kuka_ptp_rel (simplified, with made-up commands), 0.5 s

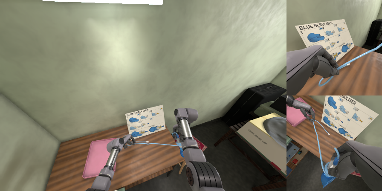R joints 58 -4 37 8 -100 -20, 602 -210 341, -63 -11 -77, 67 42 -61, 26, tips 15 25 125, 22 65 125, 5 68 126, -12 43 56, -28 40 51. L joints 30 -1 47 43 -42 -18, 626 135 148, 1 -53 -85, -100 8 -6, 0, tips 15 -37 126, 21 -54 126, 5 -50 127, -12 -43 56, -28 -40 51. Torso joints 704. Base. Head 6 40. Camera 245 9 1028, 76 8 -64, 10 -99 0

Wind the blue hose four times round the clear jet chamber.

R: PTP_REL {A1 -7.65, A2 0.98, A3 2.42, A4 15.51, A5 -0.98, A6 7.30}
R: GRIP(11.1)
L: PTP_REL {A1 -0.12, A2 4.16, A3 -0.42, A4 0.80, A5 3.33, A6 -0.66}
L: GRIP(0.0)
